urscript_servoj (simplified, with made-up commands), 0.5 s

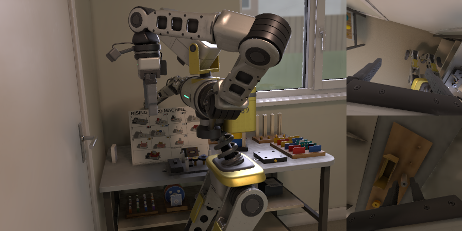R joints 47 93 -89 47 -58 63 -91, 194 -740 823, 0 0 -100, 60 -80 0, 29. L joints 7 121 28 120 -45 101 -139, 269 301 1179, 0 0 -100, 0 -100 0, 110. Torso joints 404. Base. Camera 326 1030 1293, -15 -97 -19, -98 16 -6
right: servoj([0.8258, 1.6235, -1.5489, 0.8261, -1.0042, 1.0931, -1.5880])
right: rq_move(189)
left: servoj([0.1240, 2.1042, 0.4957, 2.0969, -0.7843, 1.7643, -2.4294])
left: rq_move(0)
set_torso([0.404])
set_base([0.000, 0.000, 0.0000])

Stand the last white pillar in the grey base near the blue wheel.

right: servoj([0.8099, 1.5984, -1.5675, 0.8023, -0.9746, 1.0719, -1.6017])
right: rq_move(255)
set_base([0.000, 0.000, -0.0001])
